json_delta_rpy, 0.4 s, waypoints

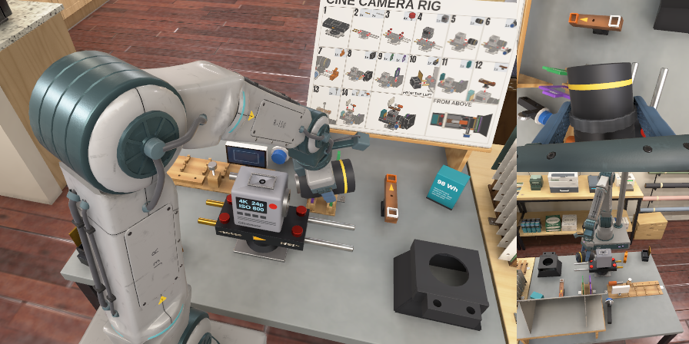R 454 -197 220, 40 -23 -89, -89 -32 -32, 78. Base. Camera -112 -196 795, 68 18 -71, 23 -97 -2

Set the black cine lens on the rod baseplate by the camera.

{"arm": {"position": {"x": -31.0, "y": -5.2, "z": -56.6}, "rotation": {"roll": 6.9, "pitch": 3.0, "yaw": -16.3}, "grip": 0.62}, "base": {"forward": 0.0, "left": -0.1, "turn_left": 0.0}}
